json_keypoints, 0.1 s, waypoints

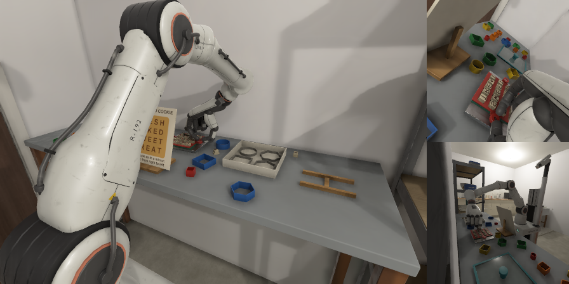R 661 168 843, 0 7 -100, -1 100 7, 3, tips 24 49 155, 25 83 157, 9 64 89, -14 61 80, -31 59 72. Base. Camera -25 -268 1189, 81 44 -39, 47 -88 -2
{"arm": {"points": [661.9, 159.9, 963.2, 661.6, 156.3, 842.7, 661.3, 179.6, 844.3], "thumb": [24.0, 48.6, 154.5], "index": [25.4, 82.8, 156.9], "middle": [9.3, 63.8, 89.1], "ring": [-14.1, 60.8, 79.7], "little": [-31.2, 59.3, 72.2]}, "base": [0.0, 0.0, 0.000]}

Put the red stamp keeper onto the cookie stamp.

{"arm": {"points": [662.7, 160.4, 968.1, 662.4, 154.9, 847.5, 662.4, 182.1, 849.3], "thumb": [24.0, 45.6, 154.5], "index": [25.4, 85.8, 156.9], "middle": [9.3, 63.7, 89.4], "ring": [-14.3, 61.2, 79.5], "little": [-30.1, 58.3, 72.7]}, "base": [-0.4, 0.1, 0.000]}
